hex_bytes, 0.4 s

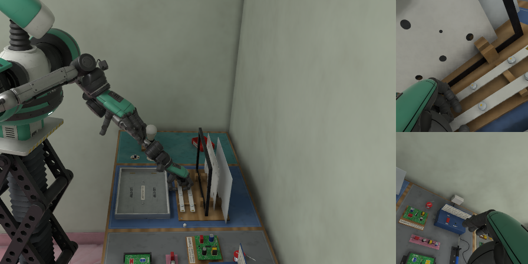R -177 544 1087, 0 100 0, 99 0 -17, 96, tips 15 -12 123, 21 106 124, 4 106 125, -13 107 122, -28 104 102. L -5 1006 1511, 5 100 0, -99 5 -14, 10, tips 17 -29 106, 17 -66 108, 6 -43 74, -10 -40 66, -21 -39 60. Base. Camera 1015, 3 43 90, 100 -7 0

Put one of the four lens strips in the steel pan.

800800800800800800000800800800800800800800800800800800800800800800800800800800800800F997FF7BF800813853803800800800800800800800800800800800800
